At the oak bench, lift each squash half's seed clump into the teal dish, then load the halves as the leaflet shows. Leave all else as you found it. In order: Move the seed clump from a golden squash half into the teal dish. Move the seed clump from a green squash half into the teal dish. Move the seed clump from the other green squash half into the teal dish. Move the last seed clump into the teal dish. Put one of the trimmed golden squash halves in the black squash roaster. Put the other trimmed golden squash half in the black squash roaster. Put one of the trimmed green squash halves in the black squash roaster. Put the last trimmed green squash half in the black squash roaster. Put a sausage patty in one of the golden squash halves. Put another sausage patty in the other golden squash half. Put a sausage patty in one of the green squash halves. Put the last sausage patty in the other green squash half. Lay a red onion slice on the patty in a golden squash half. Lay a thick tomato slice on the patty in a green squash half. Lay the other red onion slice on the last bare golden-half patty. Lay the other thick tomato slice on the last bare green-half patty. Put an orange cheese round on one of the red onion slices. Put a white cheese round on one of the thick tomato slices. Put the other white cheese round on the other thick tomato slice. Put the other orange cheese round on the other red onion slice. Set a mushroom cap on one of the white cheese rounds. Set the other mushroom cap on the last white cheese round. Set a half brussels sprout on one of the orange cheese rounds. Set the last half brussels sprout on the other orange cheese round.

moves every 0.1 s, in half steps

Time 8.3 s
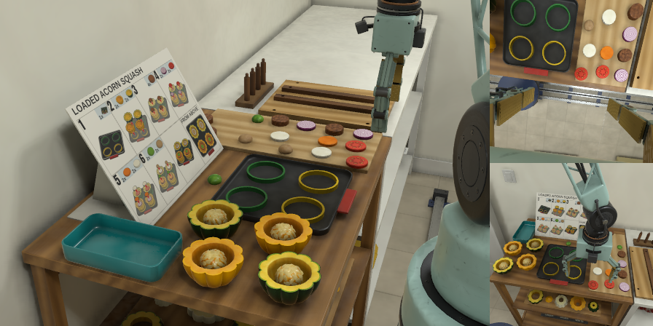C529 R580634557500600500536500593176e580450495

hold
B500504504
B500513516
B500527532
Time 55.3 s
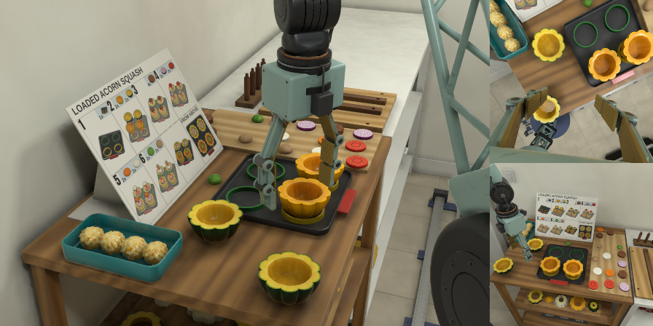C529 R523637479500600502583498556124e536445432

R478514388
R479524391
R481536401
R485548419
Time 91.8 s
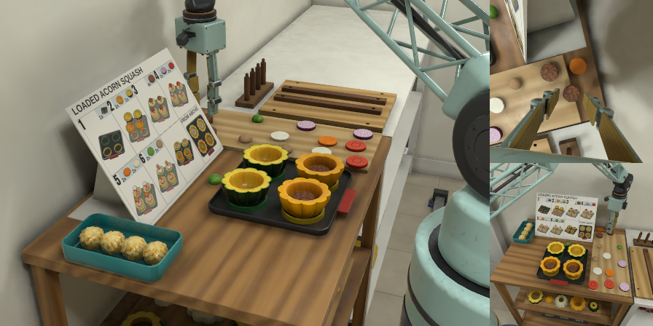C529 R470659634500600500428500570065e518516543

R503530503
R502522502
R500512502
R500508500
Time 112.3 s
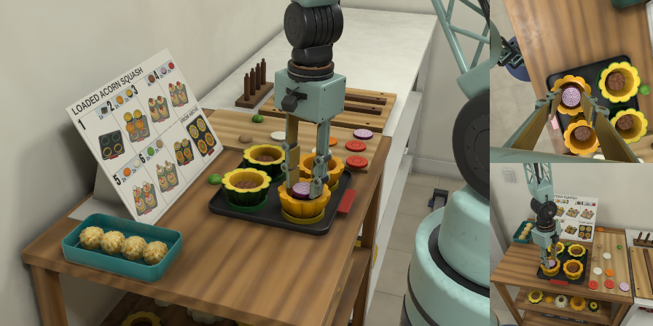C529 R531655518500600500429500570052e539453503

hold
hold
hold
hold
R503488505
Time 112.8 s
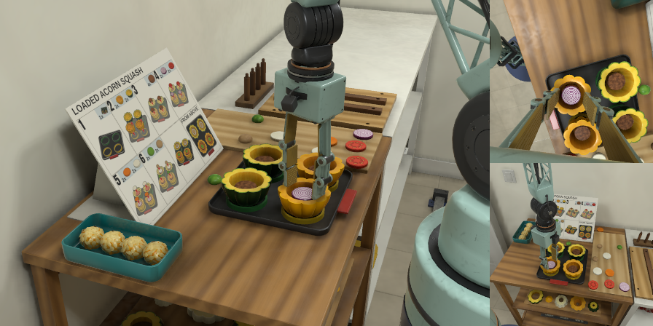C529 R531655518500600500429500570065e539453503

R510476512
R526472532
R539480554
R553490573
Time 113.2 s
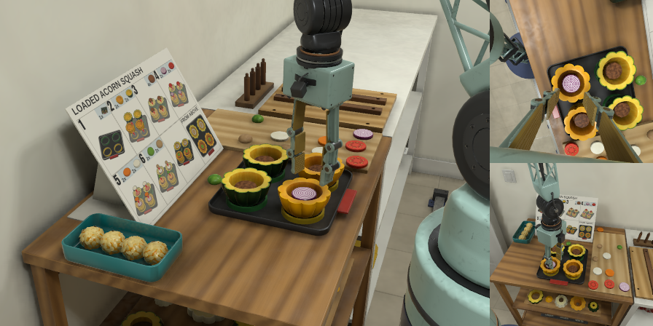C529 R537650526499600500429500570065e546450502

R560494581
R563500586
R563504586
R565508586
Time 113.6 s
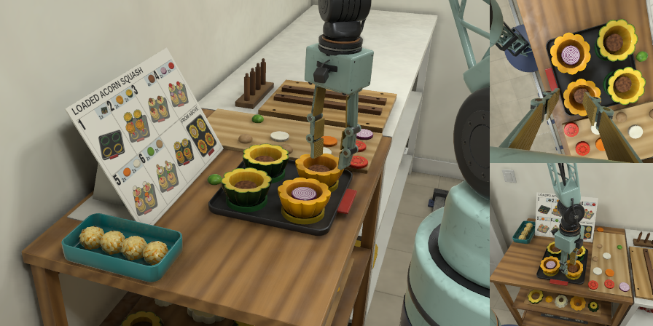C529 R549650543499600499429500570065e558452509

R565508586
R563510584
R561514583
R558520579
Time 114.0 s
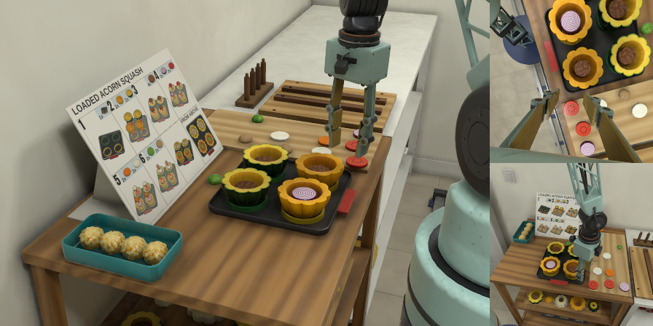C529 R562652560499600498429500570065e569457518

R554526569
R540532552
R525534534
R511528517
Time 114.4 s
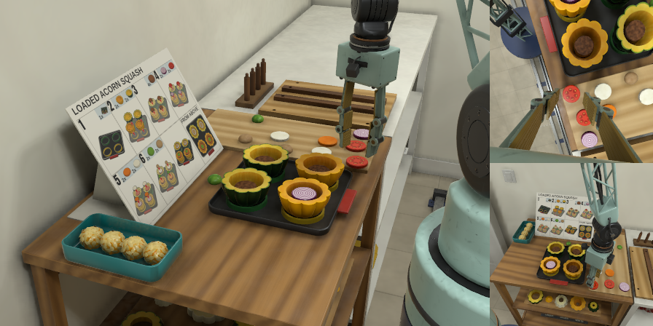C529 R569658570499600498429500570065e575464526

R503520505
hold
hold
hold
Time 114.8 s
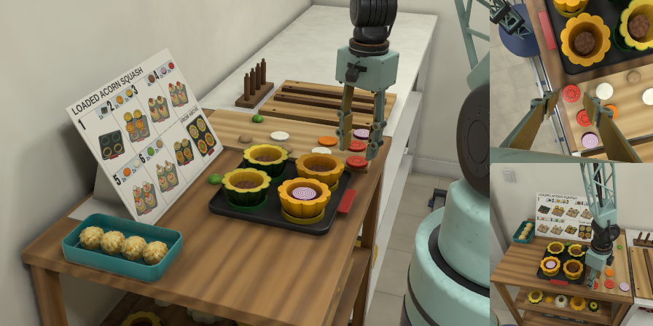C529 R569660570500600500429500570065e575466527

hold
R500514500
R500528500
R500530500
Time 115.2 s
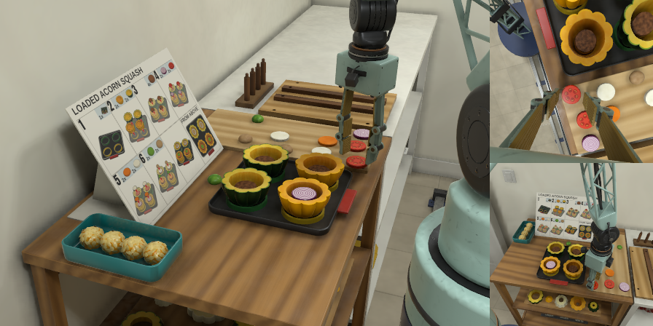C529 R569664570500600500429500570065e574468529

R500522500
R500514500
R500510500
hold
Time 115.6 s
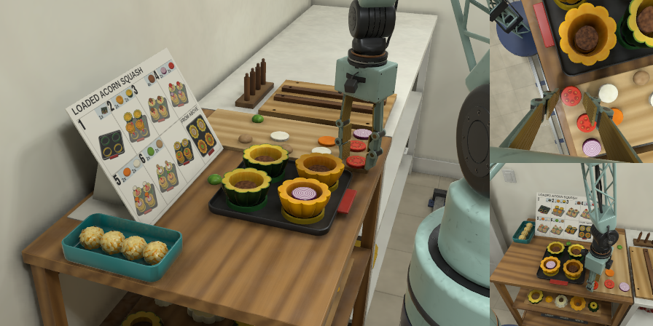C529 R569666570500600500429500570065e574470532

hold
R500500500500500500485
hold
hold
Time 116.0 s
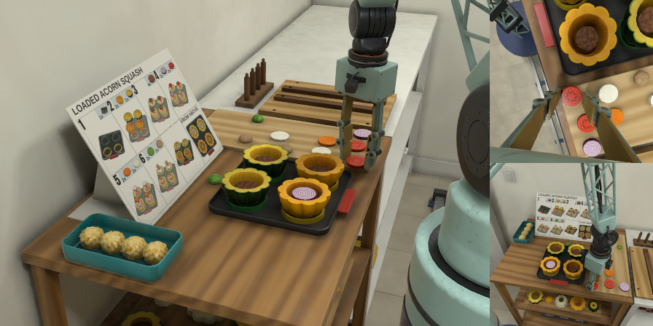C529 R569666570500600500429500570055e574470531

hold
hold
hold
hold
hold
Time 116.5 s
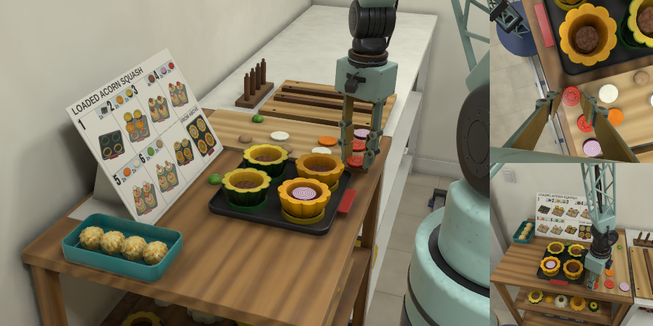C529 R569666570500600500429500570050e574470531

R500488500500500500497
R496472499500500500496
R486450497500500500509
R470440495
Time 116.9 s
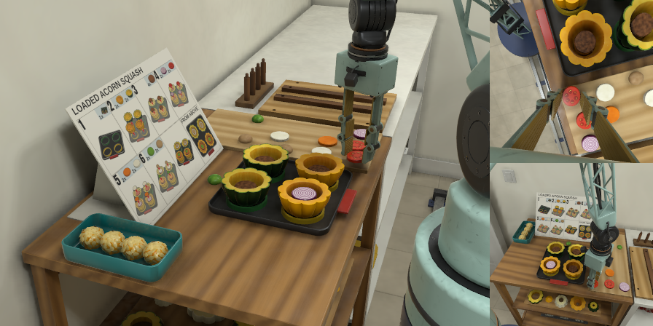C529 R568661570500600500429500570049e574466528

R443436489
R418442480
R404456470
R399472465
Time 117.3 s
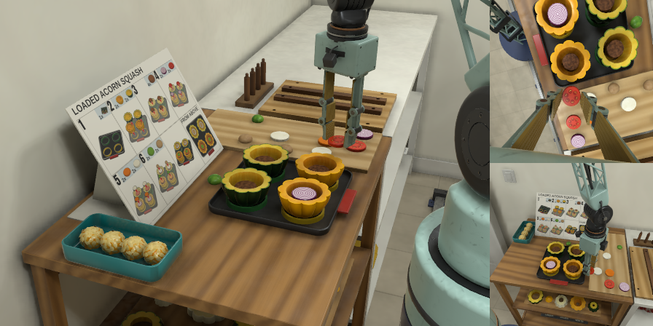C529 R554649566500600500429500570050e564457517

R399482459
R398488453
R400492445
R401498441
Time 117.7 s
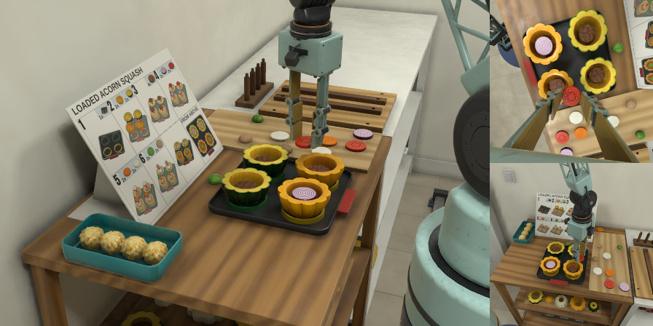C529 R533646557501600501429500570050e550454509

R405502438
R408504434
R411508431
R416512428
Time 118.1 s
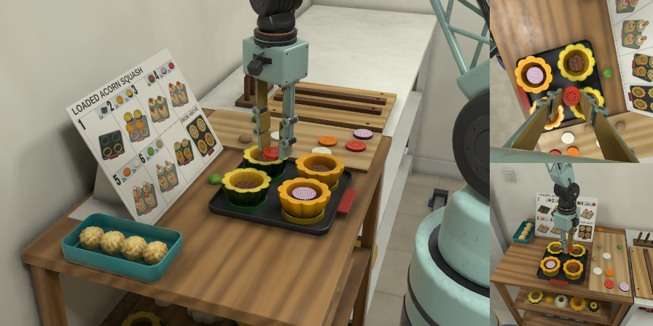C529 R514646544501600501429500570050e536454502

R427518430
R441522435
R461528454
R477532472
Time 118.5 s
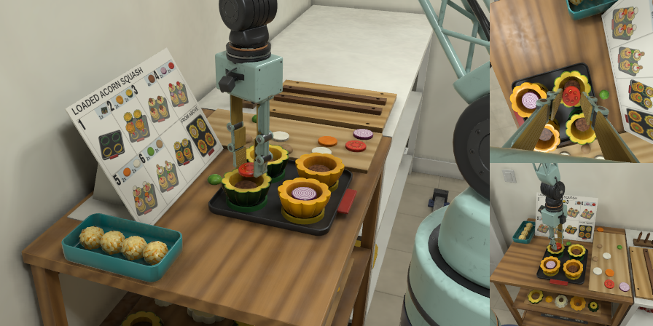C529 R501650531501600501429500570050e525455497

R490528488
R497518495
R500508498
hold
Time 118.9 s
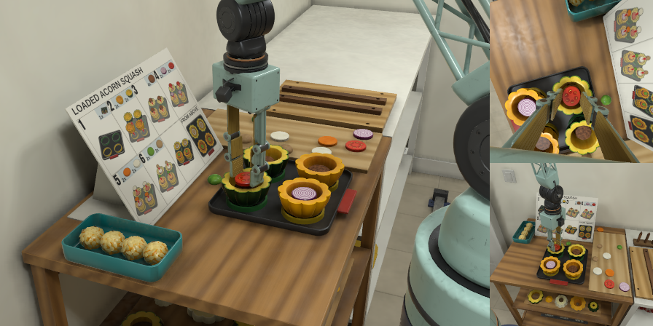C529 R500655529500600500429500570050e522458499

hold
hold
R500500500500500500515
hold
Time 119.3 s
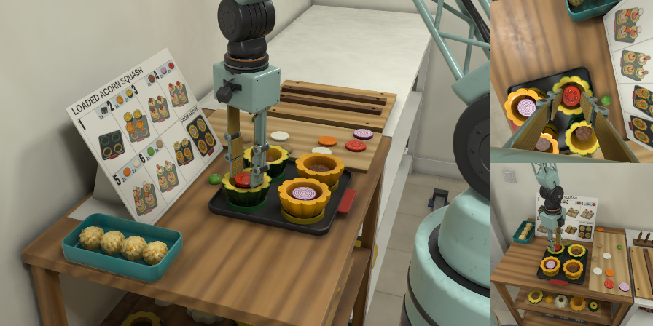C529 R500655529500600500429500570050e522458499

hold
hold
hold
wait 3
R505486505
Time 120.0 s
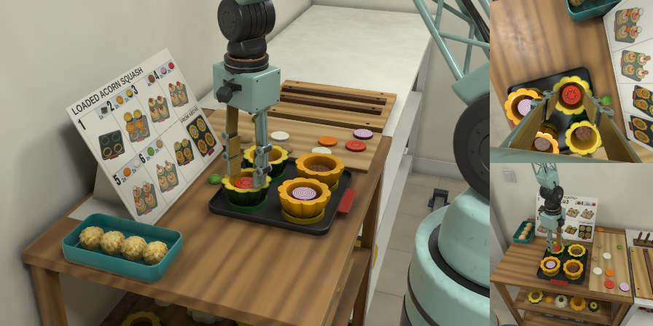C529 R500655529500600500429500570065e522458499

R511474513
R530468531
R548474550
R565480566
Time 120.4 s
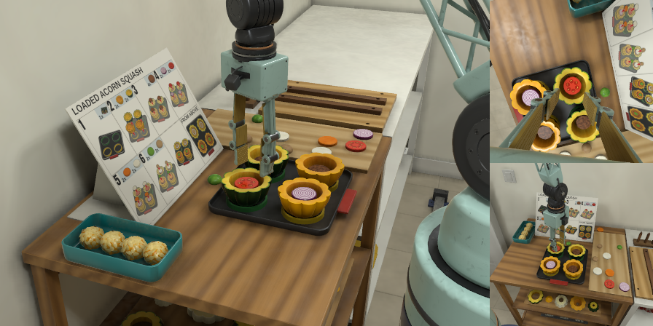C529 R506649535500600500429500570065e529455499

R574486574
R577494579
R579498579
R579498579
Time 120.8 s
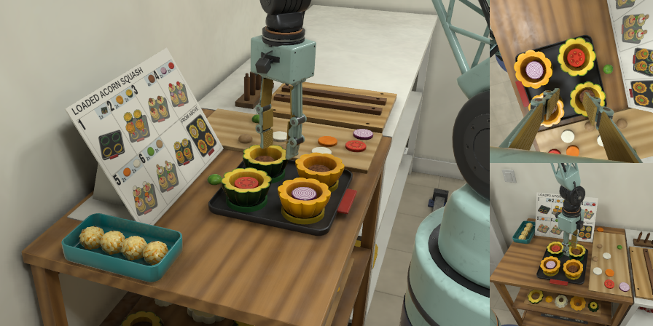C529 R521647551499600499429500570065e542455507

R579500579
R581502580
R579504579
R579504579
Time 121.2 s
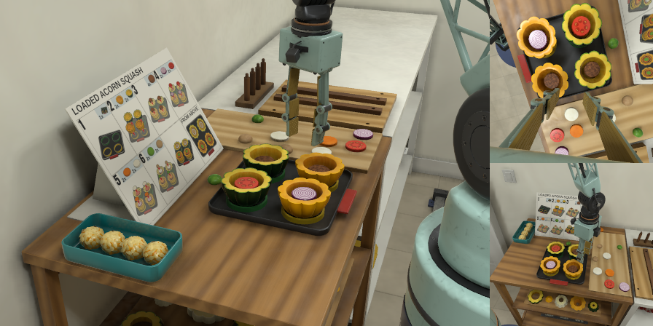C529 R537647567499600499429500570065e555458516

R579506579
R579506579
R579508579
R579510579
